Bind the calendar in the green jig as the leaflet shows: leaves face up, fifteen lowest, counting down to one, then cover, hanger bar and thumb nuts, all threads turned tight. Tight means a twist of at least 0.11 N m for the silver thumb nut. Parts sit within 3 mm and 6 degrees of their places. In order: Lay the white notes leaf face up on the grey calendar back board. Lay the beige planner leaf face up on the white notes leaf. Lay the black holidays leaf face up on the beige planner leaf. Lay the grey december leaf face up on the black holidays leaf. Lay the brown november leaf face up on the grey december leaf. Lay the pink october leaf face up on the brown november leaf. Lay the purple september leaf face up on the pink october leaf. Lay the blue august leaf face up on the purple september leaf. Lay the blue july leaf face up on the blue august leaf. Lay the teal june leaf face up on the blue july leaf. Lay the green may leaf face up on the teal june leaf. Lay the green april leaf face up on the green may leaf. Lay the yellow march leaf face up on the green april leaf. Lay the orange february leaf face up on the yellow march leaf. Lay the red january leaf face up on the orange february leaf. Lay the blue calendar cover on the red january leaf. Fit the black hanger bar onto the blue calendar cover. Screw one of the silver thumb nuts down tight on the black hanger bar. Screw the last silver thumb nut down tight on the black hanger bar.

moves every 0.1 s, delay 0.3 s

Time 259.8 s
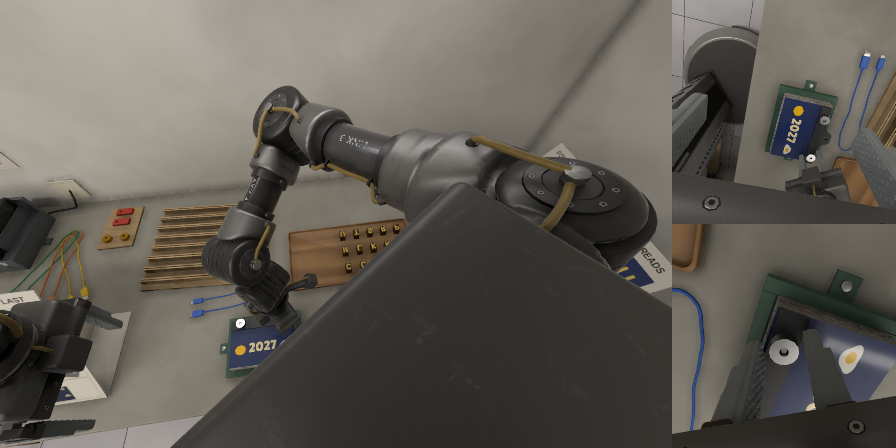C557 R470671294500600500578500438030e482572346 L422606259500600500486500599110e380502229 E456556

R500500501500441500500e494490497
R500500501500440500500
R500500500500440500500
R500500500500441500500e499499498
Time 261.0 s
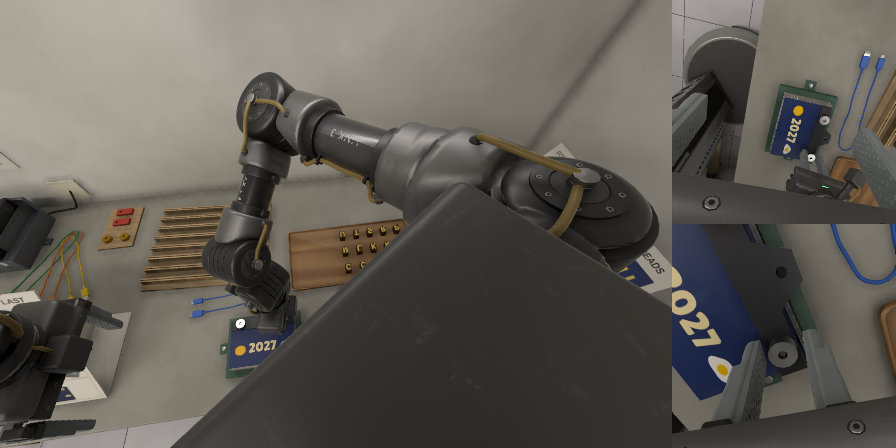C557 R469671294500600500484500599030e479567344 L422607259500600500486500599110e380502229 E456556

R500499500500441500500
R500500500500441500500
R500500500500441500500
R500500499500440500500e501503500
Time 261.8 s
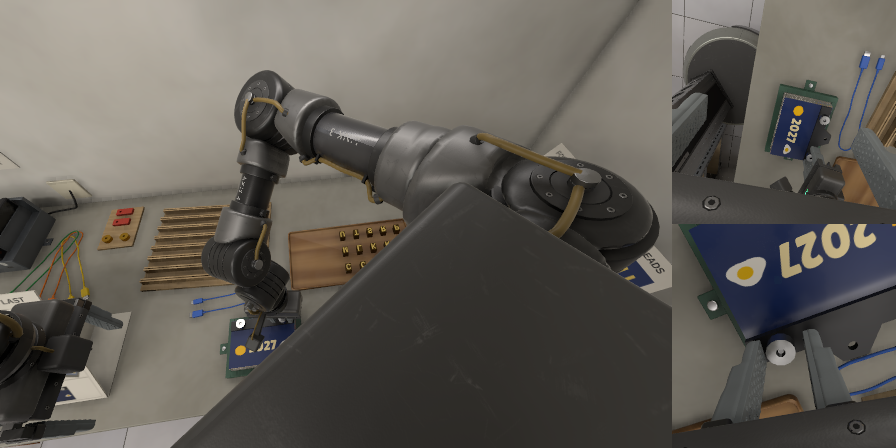C557 R469671294500600500402500481030e479567344 L422606259500600500486500599110e380502229 E456556

hold
hold
hold
R500500500500500500480
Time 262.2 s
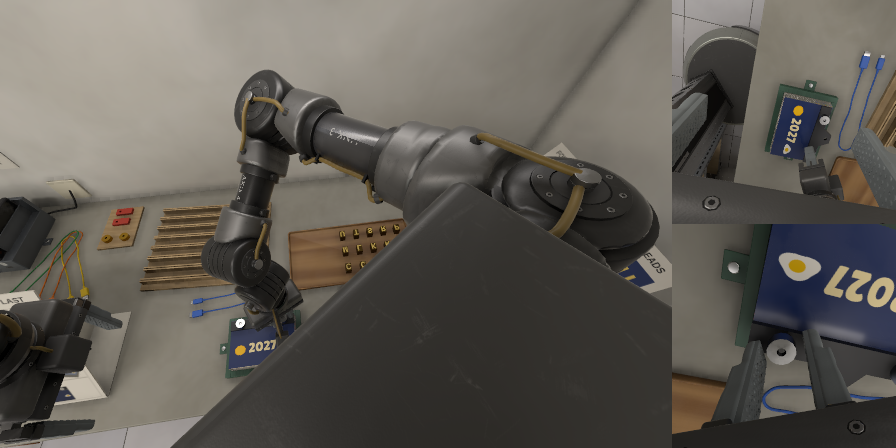C557 R469670294500600500419500442030e478566344 L422606259500600500486500599110e380502229 E456556

hold
hold
hold
hold
hold
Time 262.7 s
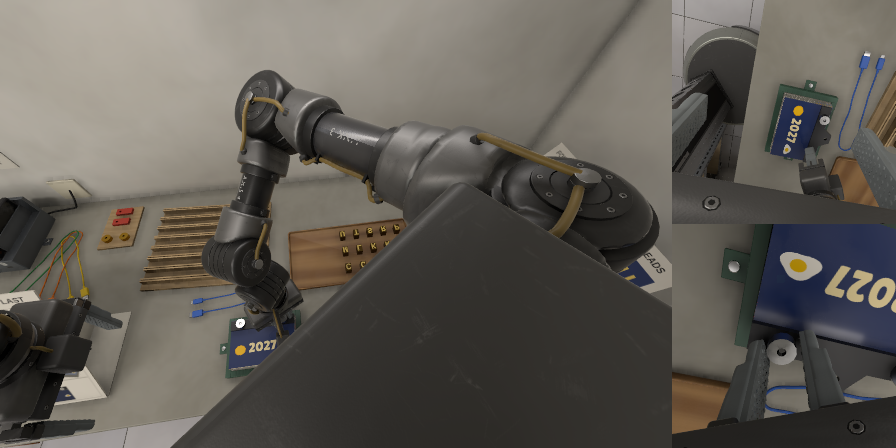C557 R469671294500600500419500442019e478566344 L421606259500600500486500599110e380502229 E456556

R500499499500512500500
R500499499500533500500
R500500500500551500500
R500500500500559500500
R500500500500560500500
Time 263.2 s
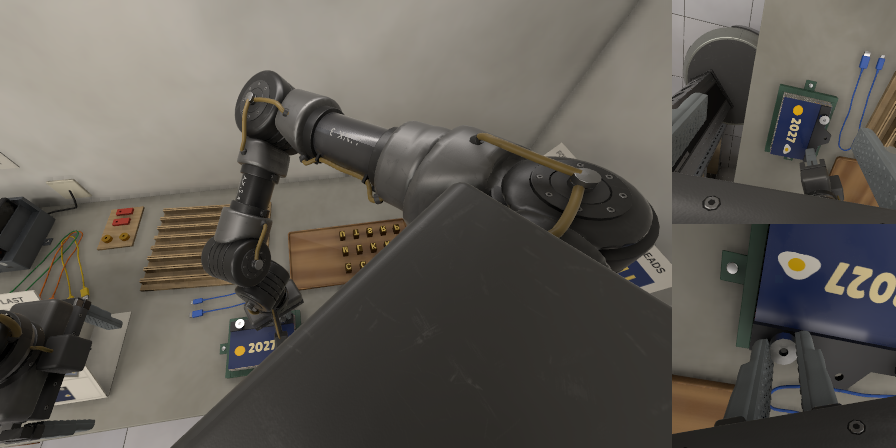C557 R469670294500600500410500457019e479567344 L422606259500600500486500599110e380502229 E456556

R500499500500559500500
R500500500500559500500
R500500500500559500500
R500500500500559500500
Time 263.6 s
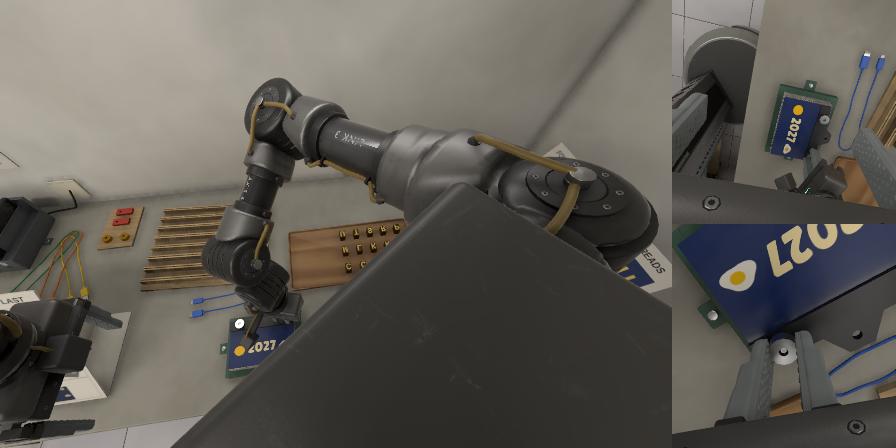C557 R469671294500600500406500535019e481571346 L422606259500600500486500599110e380502229 E456556

R500500500500559500500e504505502
R500500500500559501500
R500499500500559501500
R500499500500560500500
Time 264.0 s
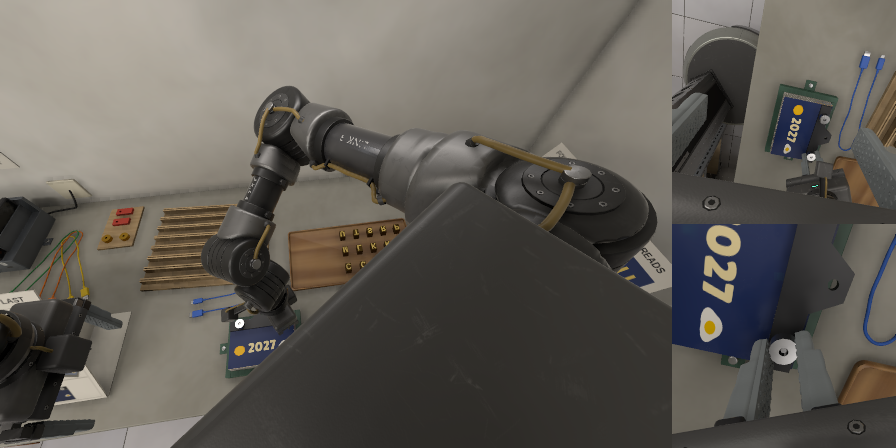C557 R469671294500600500460500591019e484574346 L421606259500600500486500599110e380502229 E456556

R500500500500560500500
R500500501500552500500
R500500500500489500500
hold
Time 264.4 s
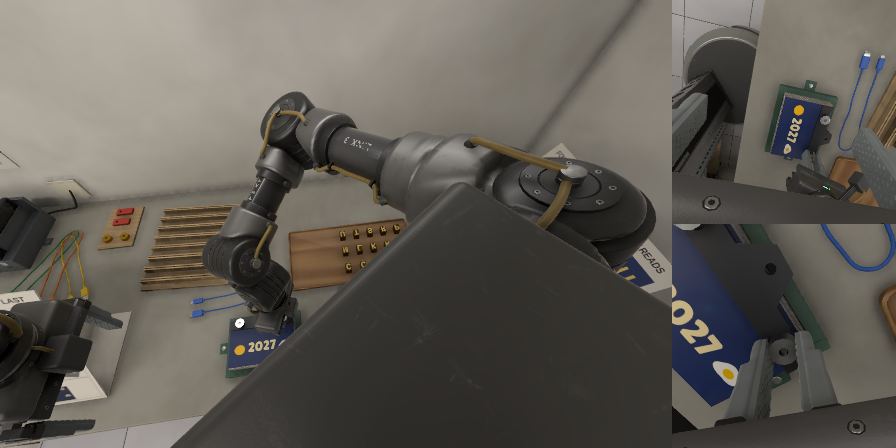C557 R469671294500600500537500593020e486578347 L422606259500600500486500599110e380502229 E456556

hold
hold
hold
R500499499500510500500
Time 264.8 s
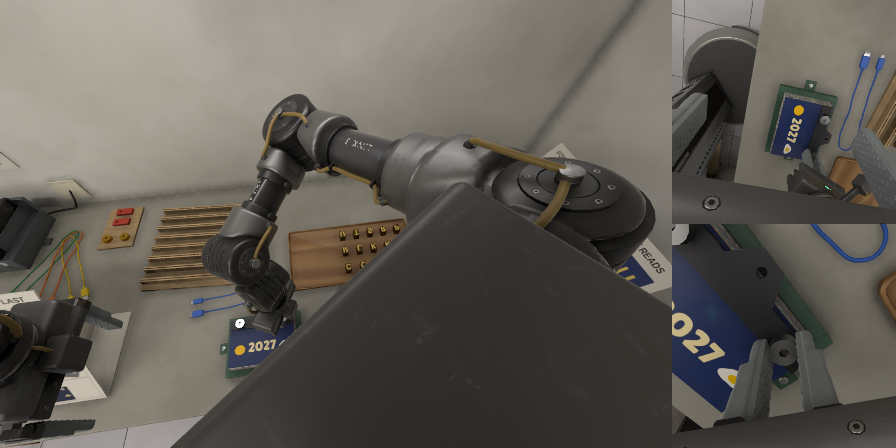C557 R469671294500600500527500596019e486578347 L422606259500600500486500599110e380502229 E456556

R500499499500521500500
R500500500500529500500
R500500500500494500500
hold
hold
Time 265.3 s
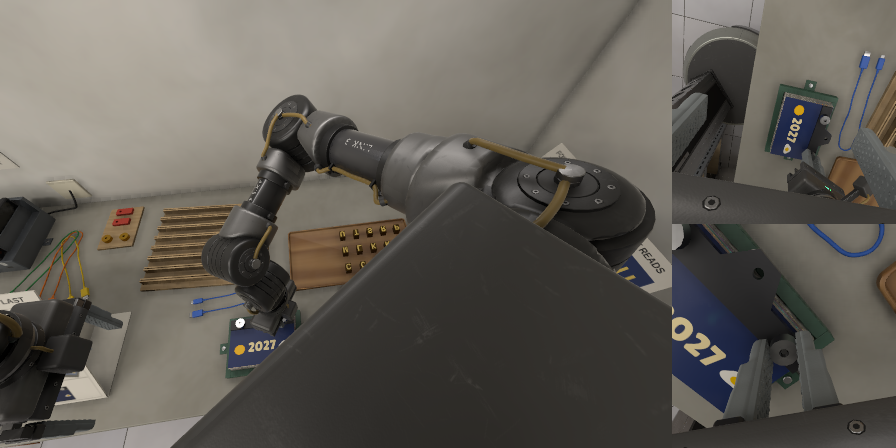C557 R469671294500600500543500590020e486579347 L422606259500600500486500599110e380502229 E456556

hold
hold
R500500500500500500518
hold
